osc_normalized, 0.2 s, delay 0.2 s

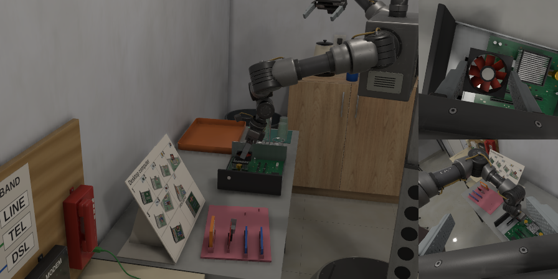R 331 25 668, 26 83 -50, 95 -30 -1, 110. L 542 222 132, 35 10 -93, 26 -96 0, 63. Base. Camera -127 1975 893, 40 -85 -35, -90 -43 1

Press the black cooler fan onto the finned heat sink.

[0.000, 0.000, 0.000, 0.000, 0.000, 0.000, -1.00, 0.107, -0.204, -0.073, 0.001, 0.009, -0.016, 0.04, 0.000, 0.000, 0.000]
